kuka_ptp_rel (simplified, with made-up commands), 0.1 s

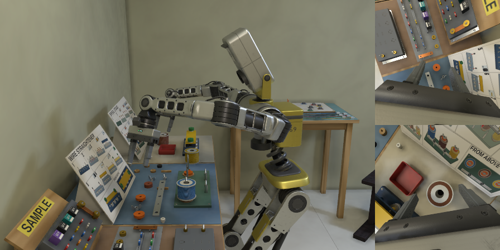R joints 108 79 -121 57 -56 72 -70, 442 -586 100, 32 28 -90, 65 -76 -1, 100. L joints 116 33 -111 76 -93 89 90, 578 272 239, 27 33 -91, 78 -63 0, 59. Torso joints 363. Base. Camera 555 1540 733, -12 -95 -28, -99 13 -2

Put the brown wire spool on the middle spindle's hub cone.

; hold
